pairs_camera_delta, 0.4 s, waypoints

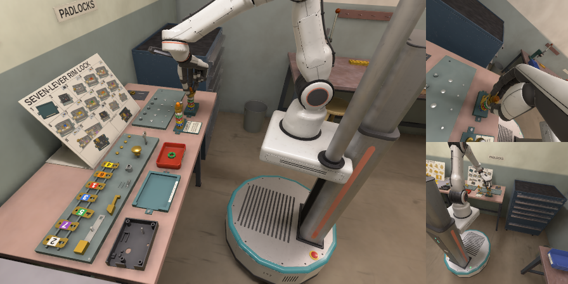R -106 -243 1042, -3 74 68, 39 -61 69, 19, tips 21 46 176, 34 86 178, 9 87 178, -14 59 81, -31 59 73. Base. Camera 1443, 3 -76 -65

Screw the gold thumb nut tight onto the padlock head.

position x=-1 y=+1 z=+1 rotation rx=-2.3 ry=+36.8 rz=+30.9 grip=-15 thumb thumb_x=+2 thumb_y=+9 thumb_z=-2 index index_x=-1 index_y=-5 index_z=-1 middle middle_x=+0 middle_y=-5 middle_z=-2 ring ring_x=-1 ring_y=+2 ring_z=-1 little little_x=+0 little_y=+1 little_z=+0 | base forward=+0 left=+0 turn_left=+0.0
